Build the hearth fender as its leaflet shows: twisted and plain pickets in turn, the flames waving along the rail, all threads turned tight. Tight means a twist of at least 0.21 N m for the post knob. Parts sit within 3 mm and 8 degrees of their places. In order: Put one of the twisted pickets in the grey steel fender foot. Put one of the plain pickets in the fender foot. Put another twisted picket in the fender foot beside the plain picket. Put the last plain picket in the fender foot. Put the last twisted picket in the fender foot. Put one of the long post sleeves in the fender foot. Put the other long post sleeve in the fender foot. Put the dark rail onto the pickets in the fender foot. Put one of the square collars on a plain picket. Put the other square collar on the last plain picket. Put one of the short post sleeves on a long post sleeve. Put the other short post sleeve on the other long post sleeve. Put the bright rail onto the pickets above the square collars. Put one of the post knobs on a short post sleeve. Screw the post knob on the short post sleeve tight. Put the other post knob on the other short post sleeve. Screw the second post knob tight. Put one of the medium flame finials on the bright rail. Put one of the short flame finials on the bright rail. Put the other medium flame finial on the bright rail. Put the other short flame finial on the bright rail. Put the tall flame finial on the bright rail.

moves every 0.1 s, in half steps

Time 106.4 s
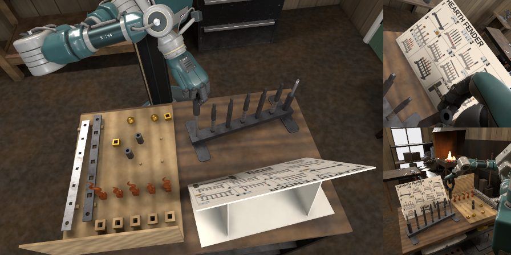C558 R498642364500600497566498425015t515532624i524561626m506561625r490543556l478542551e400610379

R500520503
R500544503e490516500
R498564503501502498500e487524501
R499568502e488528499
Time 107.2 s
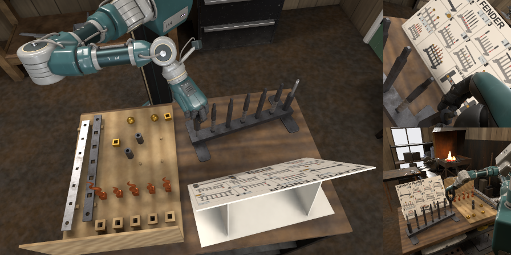C558 R498667364501600498565498424015t515532625i524561626m506561625r490543556l478542551e397618379

R499562502e498530496
R500548503
R499526504
hold
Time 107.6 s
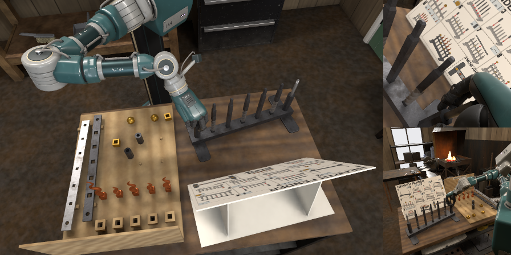C558 R498678364501600498565498424015t515532625i524561626m506561625r490543556l478542551e398623378

hold
Rt502513496i499492497m500495498
R500490500t500504499i499497499m500498499
R502470501t500499500i500501500m500501500
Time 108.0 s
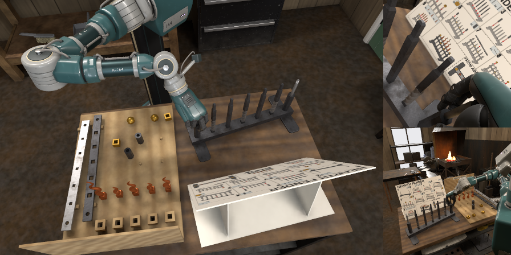C558 R498676363501600498565498424016t515531625i524561626m506562625r490543556l478542551e397623378

R500446503t500499500m500501500
R499420504t500498500i500502500m500502500
R499406504t500498500i500502500m500502500
R500412503t500494500i500508500m500507500r500499502l500499501
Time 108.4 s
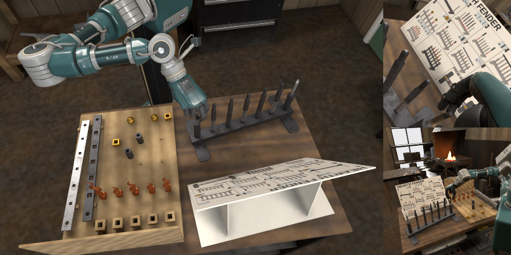C558 R498660364502600498565497424021t514528625i524564626m506564625r490543556l478542551e397619378

R496430499t500494499i500508499m500507500r500498506l501498505
R483452493r500498504l500498504
R466468483t501498500r500499507l501498506
R441490472r500499505
